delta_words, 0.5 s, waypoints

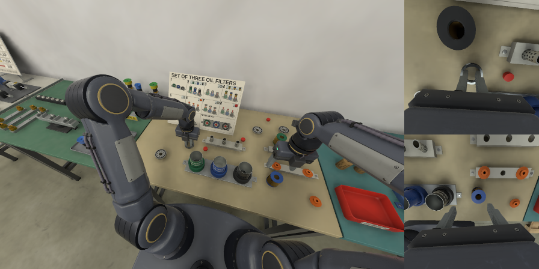R 299 470 237, 0 100 0, 99 0 -16, 74. L -71 595 432, 0 100 0, 97 0 -26, 17. Base. Camera 621, 0 77 64, 100 0 0

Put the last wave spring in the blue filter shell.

R right 0 L right 79 up 58 near 40 open 2 B500500500
